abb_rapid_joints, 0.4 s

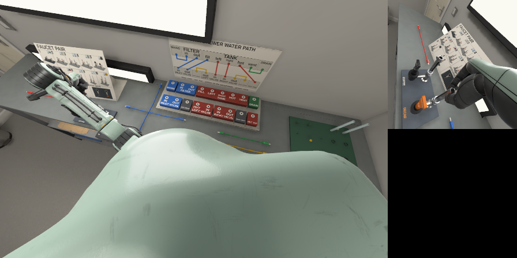R joints -35 43 88 -15 -95 16, 688 373 1092, 3 -2 -100, 98 20 2, 5, tips 20 38 149, 22 71 151, 8 54 84, -14 50 75. Torso joints 684. Base. Camera 86 -20 1641, 38 -14 -91, -34 -94 0
MoveAbsJ [-34.6,42.8,87.6,-15.3,-94.8,16.2], vmax, fine, tool0;
g_MoveTo 5.0;
Set_thumb [20.2,38.4,149.1];
Set_index [22.5,71.0,150.7];
Set_middle [8.0,54.0,84.4];
Set_ring [-13.5,50.3,74.7];
Set_torso [684.3];
Set_base [0.0,0.0,0.0];

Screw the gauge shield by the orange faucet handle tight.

MoveAbsJ [-34.6,42.9,87.6,-15.3,-94.8,16.3], vmax, fine, tool0;
g_MoveTo 10.9;
Set_thumb [18.1,35.0,149.3];
Set_index [25.2,74.6,150.8];
Set_middle [8.0,54.0,83.6];
Set_ring [-13.5,50.2,74.8];
